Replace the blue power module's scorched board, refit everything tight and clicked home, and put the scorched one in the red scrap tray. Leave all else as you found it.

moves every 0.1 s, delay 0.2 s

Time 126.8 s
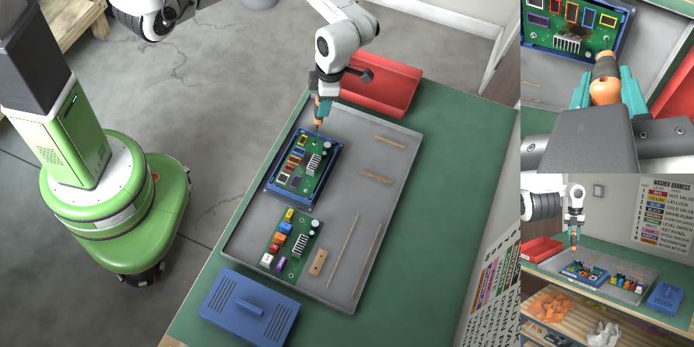C560 R537749444497600500489500599031e505696519

R498502502500445500500e494511503
R497502502500445500500
R497502501500446500500
R497501500500446501500e496511501
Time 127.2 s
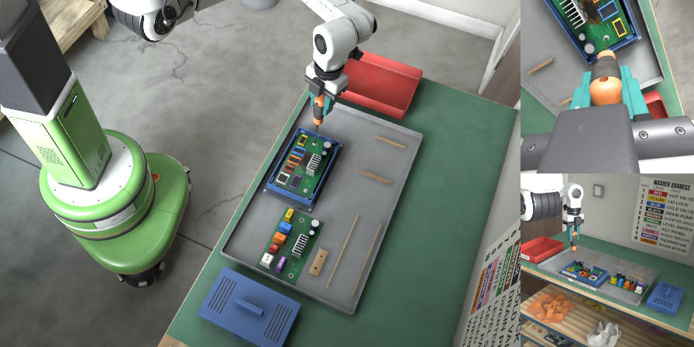C560 R537749444499600498422500562031e503700520

R497501500500449501500e498503501
R498501500500467500500
hold
R500501500500498501500
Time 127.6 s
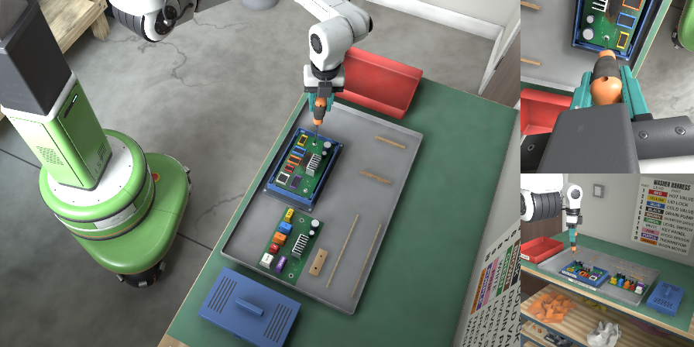C560 R536749445501600497400501494031e501703520

hold
R499501500
R499501499500489500500e500501500
R498503498501468501500e503497498
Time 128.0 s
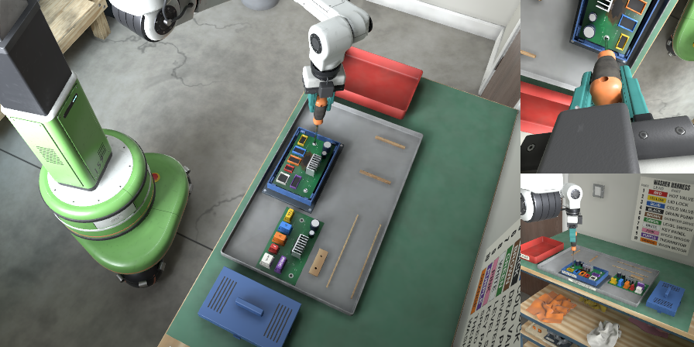C560 R536749445501600497401500489031e501703520

R498503498501453501500e504492499
R498503498501447501500
R498503498500446501500e501508496
R499503498500446501500e502499498
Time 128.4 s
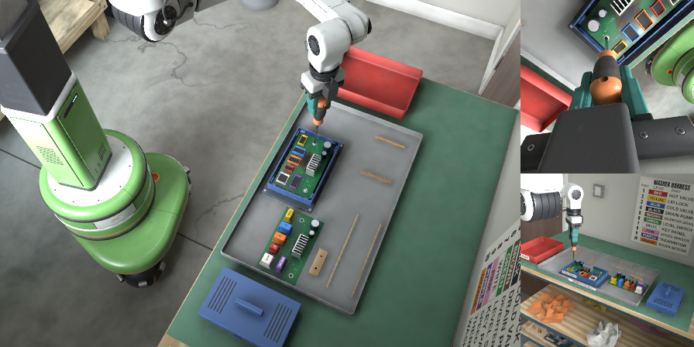C560 R535749444502600498418500443031e502701520

R499503498500446501500e503495499
R499503498500446501500
R499503497500446501500e502504497
R500503498500446501500e503495499
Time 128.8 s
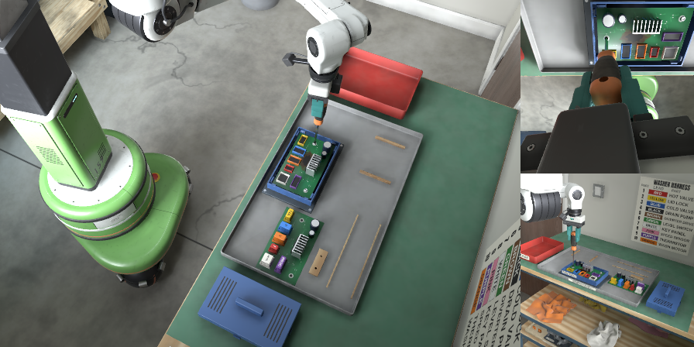C560 R535749443502600500482500402031e503701519

R500503498499446501500
R501503498499446501500e501505497
R501503498500446501500e503495499
R501503498500446500500e503495499
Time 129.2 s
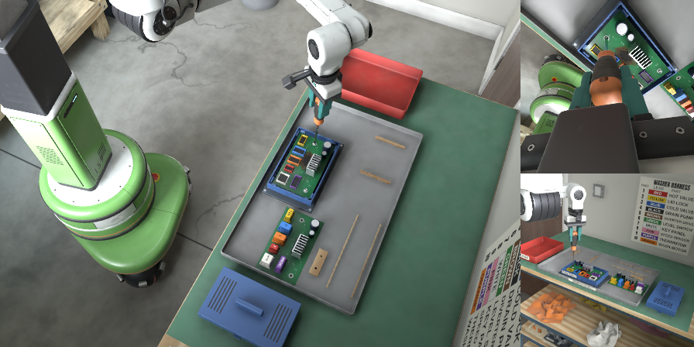C560 R535749443502600501557500418031e504701518

R500501499499458500500
R500496499499479500500
R500494500499501500500
R499496499500520501500
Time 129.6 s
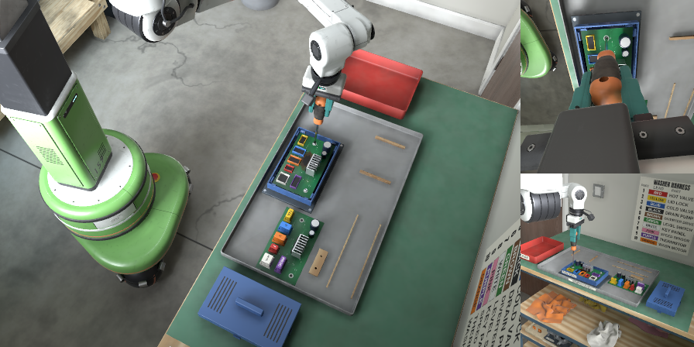C560 R536749442501600502595500470031e505700517

R498499500500535500500e500491503
R498500500500548500500
R498499502500555500500e499488504
R499499502500558500500
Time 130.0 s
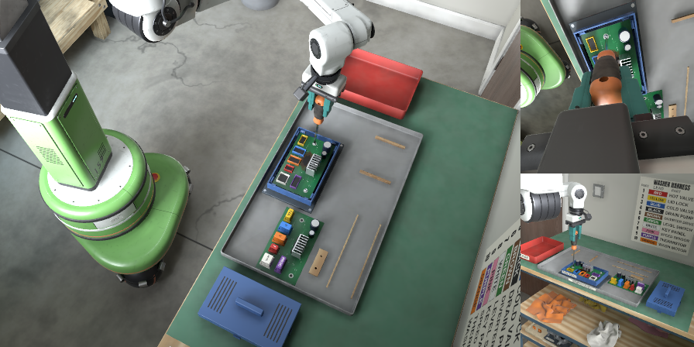C560 R535748442501600501579500439031e505699518

R499499502500559500500
R499500502500559500500e499489503
R499500502500558500500
R500499502500558500500
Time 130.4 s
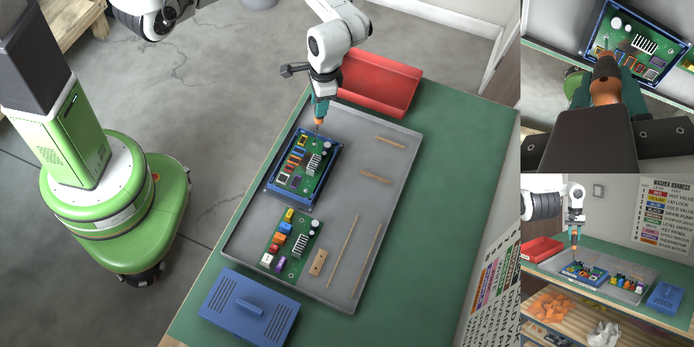C560 R535748443502600500507500400031e504695520

R500499502500558500500
R501499502500558500500
R501500502500559500500
R502500501500559500500e500501500
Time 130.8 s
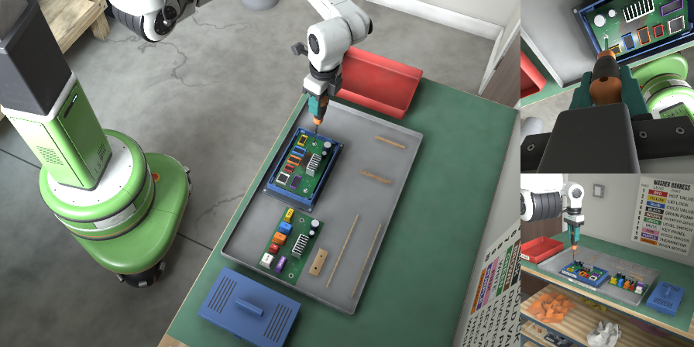C560 R535748444501600499430500428031e504692521

R502500501500558499500
R502499500500558499500
R501499500500559500500
R501499499500559500500e502503497
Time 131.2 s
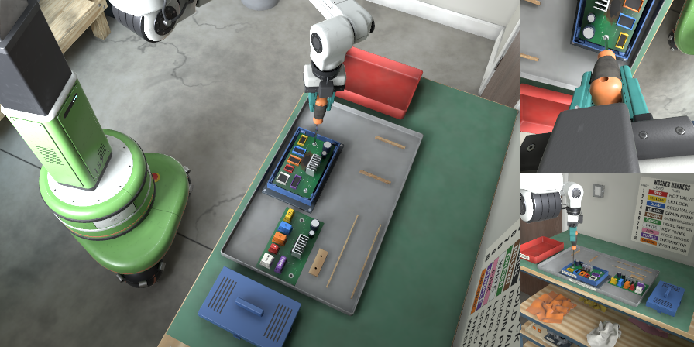C560 R536748444500600498400500505031e503691521

R502500499500559500500
R502500499500558500500
R501500499500558500500
R501499498500558500500
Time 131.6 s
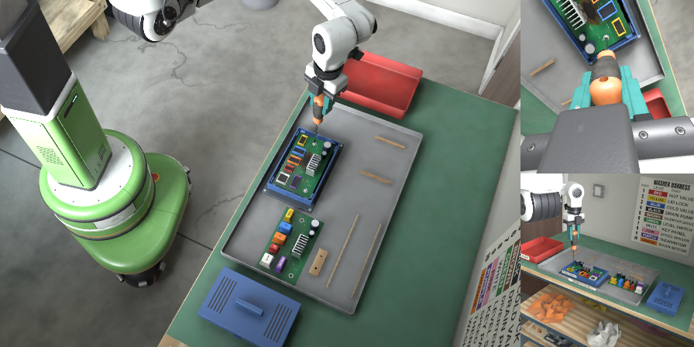C560 R537748444498600499439500579031e504692520

R501499498500554500500
R500499498500545500500e501503499
R499500499499530500500
R500501499499514500500
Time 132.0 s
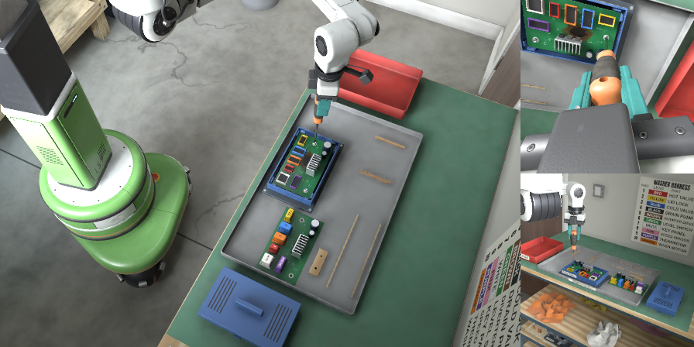C560 R537748443498600501514500599031e506690519

R500503500
R500505500e500500500
R500505500e501497499
hold
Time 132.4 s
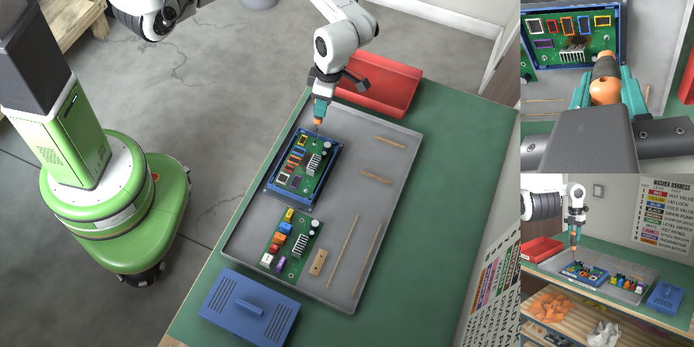C560 R537749443498600500533500595031e505692519

hold
R500502501500476500500
R500501502500452500500
R500501502500442501500e496508503
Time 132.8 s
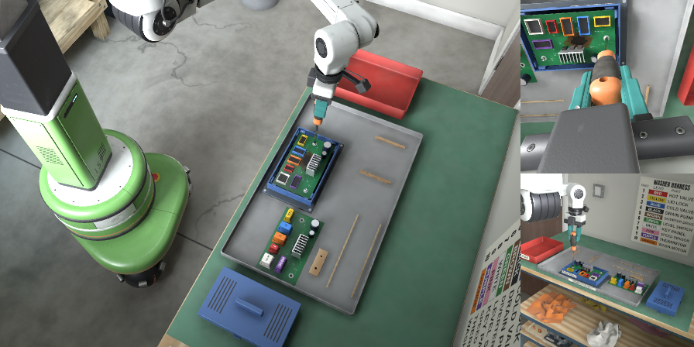C560 R537749443498600501529500596031e506690519

R499501502500444500500
R498501502500445500500
R498501502500445500500e495509503
R498501502500445500500
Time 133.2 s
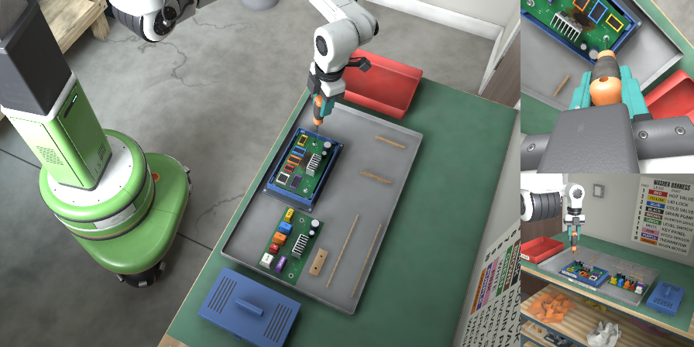C560 R537749444498600499452500588031e504693520

R497501501500445500500
R497501501500445500500e496510501
R497501500500445501500
R498501500499445501500
